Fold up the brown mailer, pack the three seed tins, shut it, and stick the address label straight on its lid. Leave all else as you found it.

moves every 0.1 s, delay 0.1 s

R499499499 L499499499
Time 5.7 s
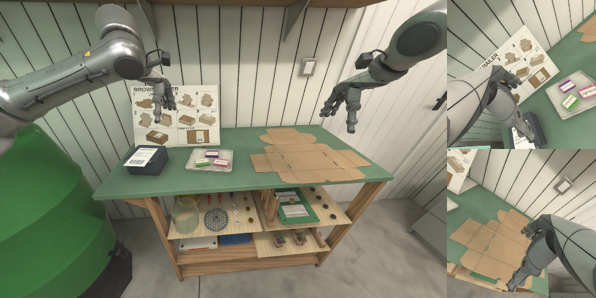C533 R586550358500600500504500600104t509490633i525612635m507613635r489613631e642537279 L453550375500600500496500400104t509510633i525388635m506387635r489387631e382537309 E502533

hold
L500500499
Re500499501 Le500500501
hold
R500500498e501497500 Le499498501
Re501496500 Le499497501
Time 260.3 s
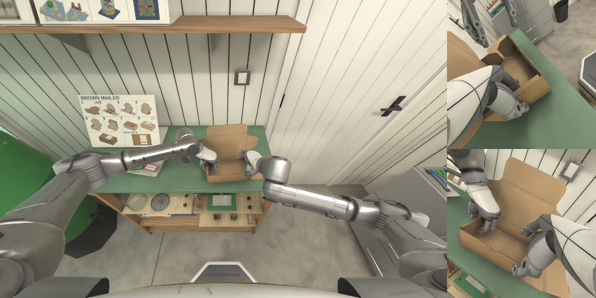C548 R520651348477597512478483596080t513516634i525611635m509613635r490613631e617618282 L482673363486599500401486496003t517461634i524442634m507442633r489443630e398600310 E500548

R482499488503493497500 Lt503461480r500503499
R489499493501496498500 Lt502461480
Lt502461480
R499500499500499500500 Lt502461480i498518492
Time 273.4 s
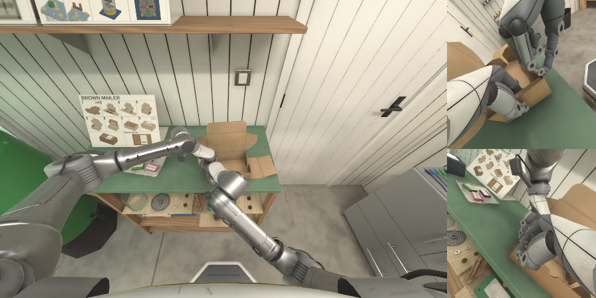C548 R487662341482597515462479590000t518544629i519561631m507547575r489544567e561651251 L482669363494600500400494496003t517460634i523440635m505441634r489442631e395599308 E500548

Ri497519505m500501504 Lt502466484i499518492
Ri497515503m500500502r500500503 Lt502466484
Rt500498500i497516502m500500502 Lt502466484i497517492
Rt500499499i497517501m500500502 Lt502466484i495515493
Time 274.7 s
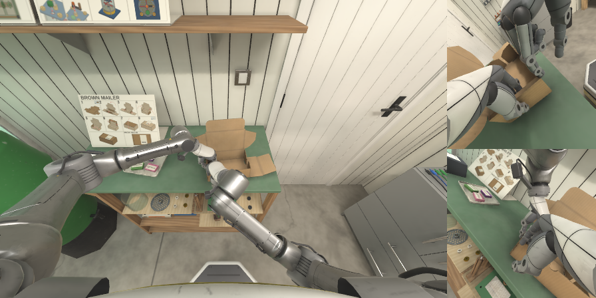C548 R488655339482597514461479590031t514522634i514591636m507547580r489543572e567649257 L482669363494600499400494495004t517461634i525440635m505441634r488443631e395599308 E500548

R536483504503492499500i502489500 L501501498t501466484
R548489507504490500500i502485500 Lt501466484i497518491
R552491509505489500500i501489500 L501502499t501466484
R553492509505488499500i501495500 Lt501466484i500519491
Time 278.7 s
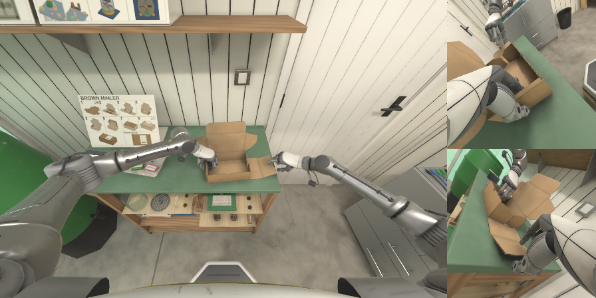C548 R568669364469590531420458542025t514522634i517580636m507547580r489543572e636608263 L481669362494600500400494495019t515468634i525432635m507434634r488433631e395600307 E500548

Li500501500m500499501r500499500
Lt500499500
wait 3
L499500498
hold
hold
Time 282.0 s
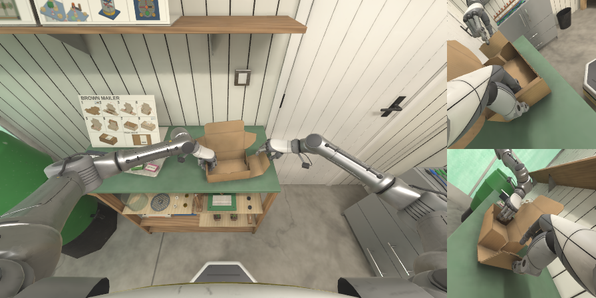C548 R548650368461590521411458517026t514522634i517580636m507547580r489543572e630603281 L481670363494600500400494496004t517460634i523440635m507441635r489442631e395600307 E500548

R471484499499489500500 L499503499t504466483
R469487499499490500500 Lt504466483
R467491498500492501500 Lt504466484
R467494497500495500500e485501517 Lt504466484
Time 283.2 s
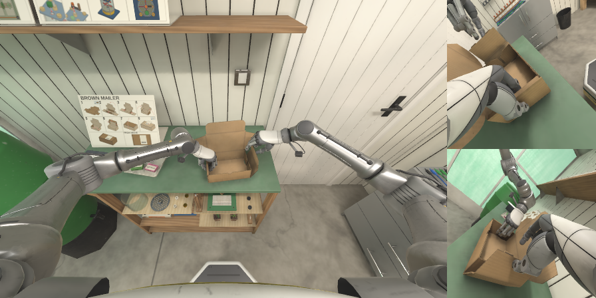C548 R541641368460590518410458509023t514524634i517580636m507547580r489543572e630600283 L481670362495600500400495496003t517460634i523440635m507441635r489443631e395600307 E500548

R544507500500517500500e522492472 Lt503467484
R543509499500517500500t500499500 Lt503467484
R543516500500515500500 Lt503467484
R541524501500511500500 Lt503467484
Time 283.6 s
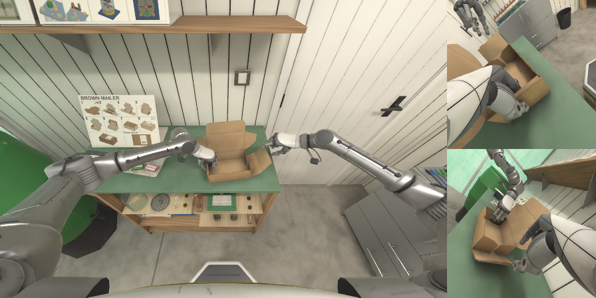C548 R561645368465590527415457532024t514523634i517580636m507547580r489543572e639597270 L481670362495600500400495496004t517460634i523440635m507441635r489443631e395600307 E500548

R534532502 Lt503467484
R525537501500502499500 Lt503467484
R513534500 Lt503467484
R503526500 Lt503467484i499517493
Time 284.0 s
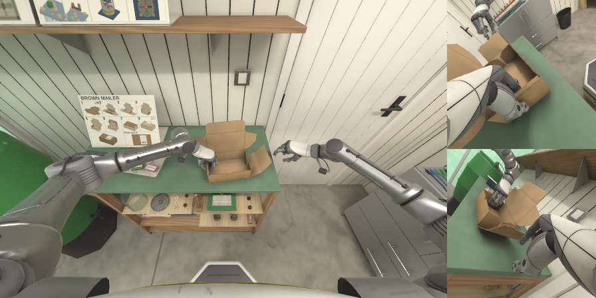C548 R575660369467590529418457538025t514523634i517580636m507547580r489543572e637605266 L481670362494600500400494496004t517460634i523440635m507441635r489443631e395600307 E500548

R499515499 Lt503467484
Lt503467484
R498499499 Lt503467484i496516493
Lt503467484
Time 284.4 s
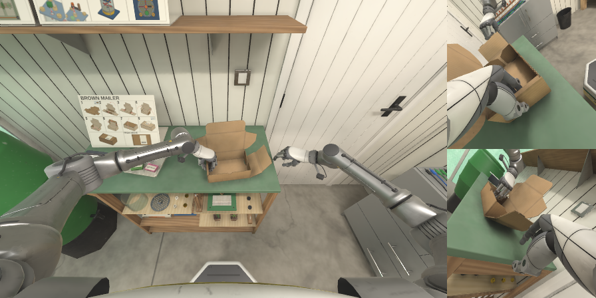C548 R575666369467590529418458538025t514523634i517580636m507547580r489543572e635607266 L481670363495600500400495496004t517460634i527440635m507441635r489443631e395600307 E500548

Lt503467484
R499499499 Lt503467484
R497498500500499500500e499498505 Lt503467484
R489497502500498500500e497499510 Lt503467484
R481495505500498500500 Lt503467484
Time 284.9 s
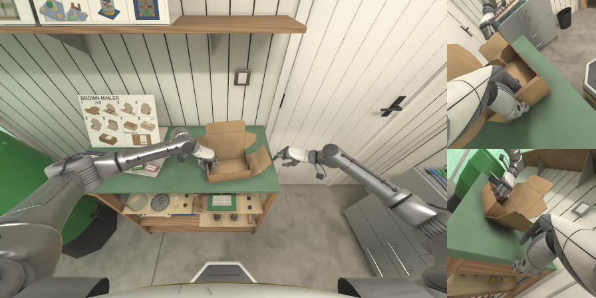C548 R574665370467590529417458537025t514523634i517580636m507547580r489543572e635607268 L481670363494600500400494496004t517460634i526440635m507441635r489443631e395600307 E500548

R477493506500497500500 Lt503467484
R477492504500496500500 Lt503467484
R478490502500495500500 Lt503467484i496517493
R478488500500494500500 Lt503467484
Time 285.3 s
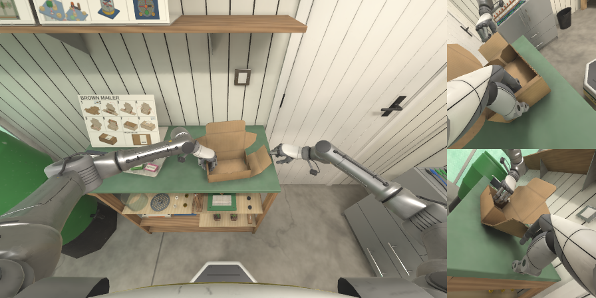C548 R565663372465590527416458533025t514523634i517580636m507547580r489543572e632607273 L481669362495600500400495496004t517460634i525440635m507441635r489443631e395600307 E500548

R478487499501493500500 Lt503467484
R478488498500493500500i500499500 Lt502467484i498518492
R478489498500492500500 Lt502467484
R477490498500491500500e490497518 Lt502467484
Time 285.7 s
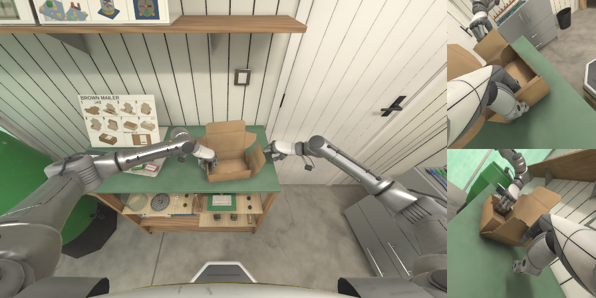C548 R555658372463590523413458524024t514523634i517579636m507547580r489543572e630606278 L481669362494600500400495496004t517460634i523440635m507441635r489443631e395600307 E500548

R476491499500490500500 Lt502467484m499508496
R476494499500490500500 Lt502467484
R476497498500489500500i499500499 Lt502467484
R476500498500489500500 Lt502467484i499517492
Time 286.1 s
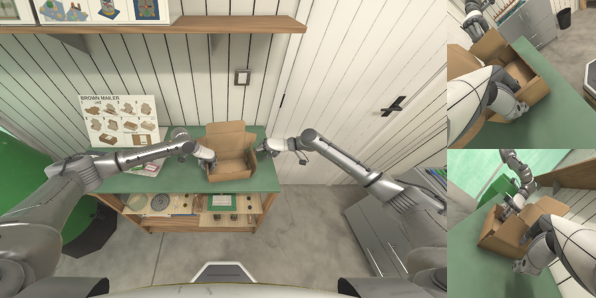C548 R545655371460590518410457510024t514523634i517578636m507547580r489543572e624606286 L481670362495600500400495496004t517460634i523440635m506441635r489443631e395600307 E500548

R476503498500490499500i499501500 Lt502467484
R477505497501491499500i500502500 Lt502467484
R480506495503494498500 Lt502467484i496515493
R482508494504496497500i500506501 Lt502467484
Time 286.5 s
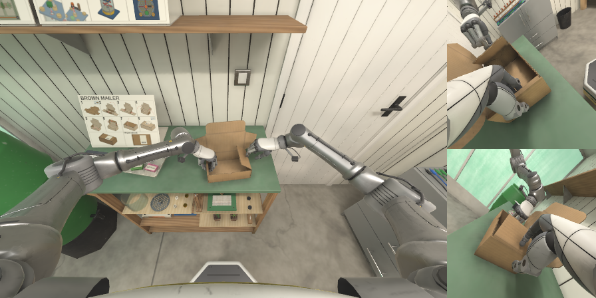C548 R536657370458590513409458496022t514523634i516575634m507547580r489543572e618608291 L481670362494600500400494496004t517460634i527440635m507441635r489443631e395600307 E500548

R484510494504497495500i500506501 Lt502467484
R486511495505498492500i500504501 Lt502467484i497516493
R490510496506500488500i500502501 Lt502467484
R494510497506501485500i500500501e501490509 Lt502467484
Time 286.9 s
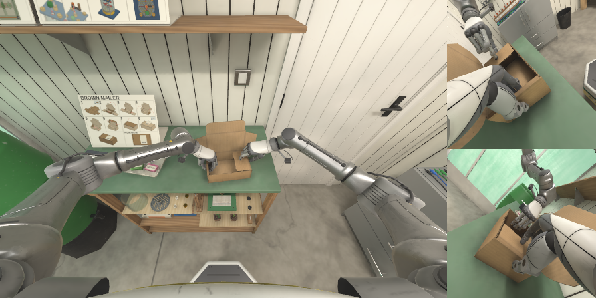C548 R530661368466592518406468490026t514522634i516582635m507547580r489543572e616608292 L481670362495600500400495496004t517460634i526440635m507441635r489442631e395600307 E500548

R495509497507501483500t500504500i500497500 Lt502467484
R495509497507500483500t501508499i501492499m500500498r500500498 Lt502467484
R495508498506500486500t500508499m500500497r500500497 Lt502467484r500507497
R495507498504501490500t501509499i501493499m500500496r500500497 Lt502467484
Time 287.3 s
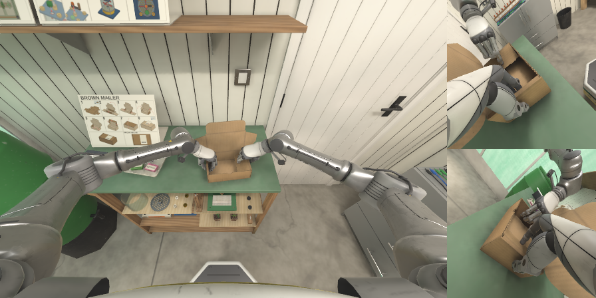C548 R529665368490596527401492489023t514524634i516578635m507547579r489543570e616605296 L481670363494600500400494496004t517460634i526440635m507441635r489442631e395600307 E500548

R496504498502501495500t500508499i500497500m500500497r500500497 Lt502467484
R498502498501500498500t501507499i500501500m500500497r500500497 Lt502467484
Rt501505499i500502500m500500497r500500497 Lt502467484
Ri500503500r500501498 Lt502467484
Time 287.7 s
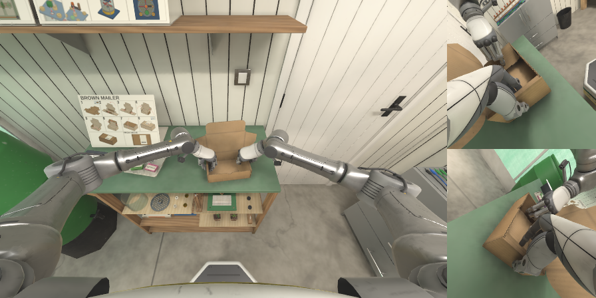C548 R529666368497595530401500490022t514523634i517576635m507547574r489544566e615605296 L481670363494600500400494496004t517460634i526440635m507441635r489443631e395600307 E500548

Rt501504499m500501500r500501500 Lt502467484
Rt501504500m500500502r500500501 Lt502467484
Rt501504500i500501500m500500503r500500502 Lt502467484
Rt501506499i500499500r500500502 Lt502467484
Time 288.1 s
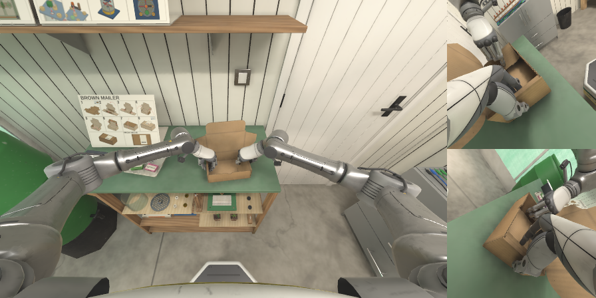C548 R529666368497595530401500490024t514522634i516578635m507547574r489544566e615605296 L481670363494600500400494496004t517460634i526440635m507441635r489443631e395600307 E500548

R499501499500500499500t502519496i501488498 Lt502467484
R499501499500500496500t502523495i502483497m500500499r500500499 Lt502467484
R499501499500500494500t502523494i502484496m500500498 Lt502467484
R498502499500500493500t502524494i501488497m500500498r500500498 Lt502467484m500508497
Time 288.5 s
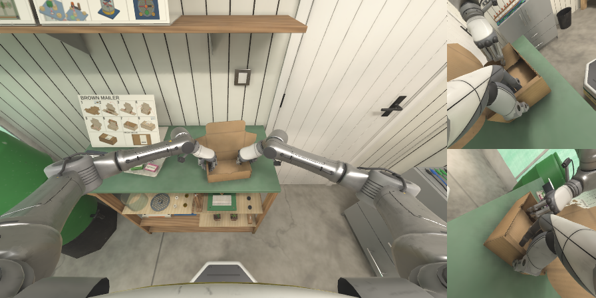C548 R529667368501595531401504490014t515527634i517569634m507547575r489544567e614605298 L481670362494600500400494496004t517460634i526440635m507441635r489443631e394600307 E500548

R498502499501500493500t502525493i501489497m500500498r500501498 Lt502467484
R498502499501500493500t502525492 Lt502467484
R498502499500500493500t502524492i502490497 Lt502467484
R498502499500500493500t502525491i502487496m500501499r500500499 Lt502467484r500507496
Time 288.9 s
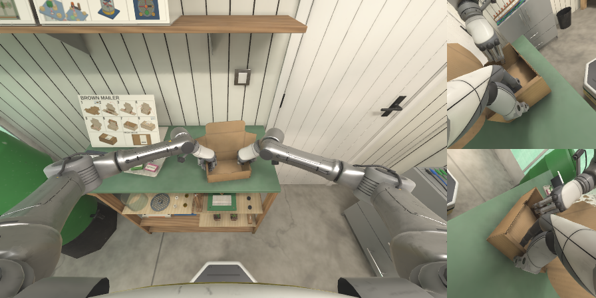C548 R530667369512594532402516490007t516533633i517565633m507547573r489545565e612604300 L481670363494600500400494496004t517460634i526440635m507441635r489443631e394600307 E500548

R499503499500500494500t502526491i502486496 Lt502467484
R499503499500500496500t502527490i502485495 Lt502467484
R500503499500500500500t503528489i503484494m500500499r500500499 Lt502467484r500506497
R501503499499500504500t503530489i503483494 Lt502467484
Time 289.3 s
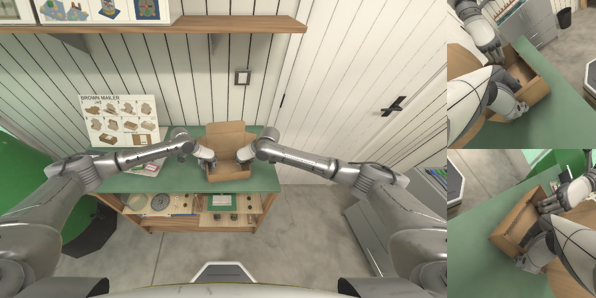C548 R531667369518593532403522490008t516533633i517565633m507548572r489545564e611604301 L481670363494600500400494496004t517460634i526440635m507441635r489443631e395600307 E500548

R502503499499500507500t503531488i503482494 Lt502467484
R503503499499500509500t503531487i503481493m500500499 Lt502467484
R502503499498500510500t503531487i503479492r500501499 Lt502467484
R502504499498500510500t503531487i504478491 Lt502467484
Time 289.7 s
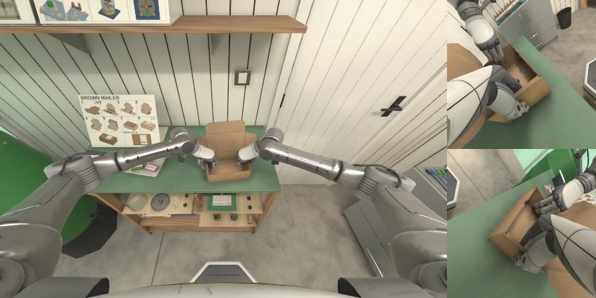C548 R531667369507595532401511490006t516535633i518566634m507548570r489545563e615604298 L481670363494600500400494496004t517460634i526440635m507441635r489442631e395600307 E500548

R502504499499500510500t503532486i504477490 Lt502467484
R502504499499500510500t503532486i503475489m500500499 Lt502467484
R502505498498500511500t503532486i501473488r500500499 Lt502467484
R501504499498500511500t503532485i503473487m500501499 Lt502467484
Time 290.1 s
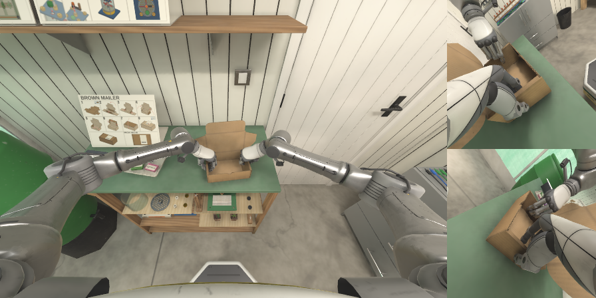C548 R532667369493595530401496490003t516537632i518566634m507548570r489546562e618605295 L481670363494600500400494496004t517460634i526440635m507441635r489442631e395600307 E500548

R500504499498500511500t503532485i504473487 Lt502467484
R500504498498500511500t503531485i503473487 Lt502467484
R499504498498500511500t503533484i503476488m500500499 Lt502467484
R499504498498500510500t503533484r500501499 Lt502467484
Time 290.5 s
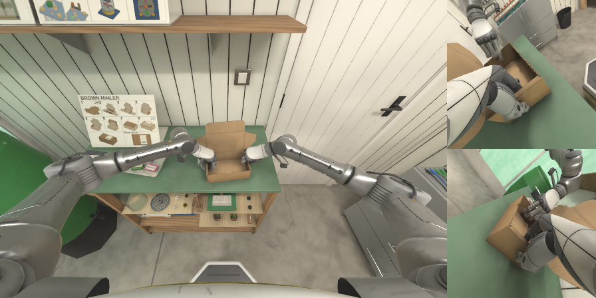C548 R532667369478593529402480490000t517541631i518560632m507549569r489546561e619607291 L481670363494600500400494496004t517460634i526440635m507441635r489443631e394600307 E500548

R498504498499500509500t503532484 Lt502467484
R497504498499500507500t502531484i504474486 Lt502467484
Rt502530485i504473486 Lt502467484
R496504498499500502500t502530485 Lt502467484
